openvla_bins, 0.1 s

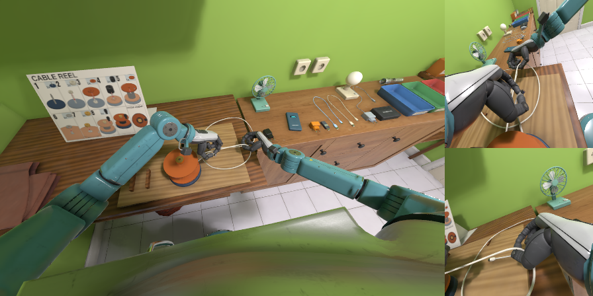R 82 -25 655, -90 12 43, 16 -82 56, 0, tips 18 39 107, 19 51 108, 7 43 72. L -34 28 572, 19 73 66, -74 55 -39, 0, tips 20 -35 106, 19 -55 107, 6 -45 63. Base. Camera 1414, 0 -56 -83

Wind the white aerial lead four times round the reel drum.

126 128 128 128 128 128 0 128 128 128 128 128 128 128 128 128 117 115 136 128 128 128 0 128 128 128 128 128 128 128 128 128 128 128 128
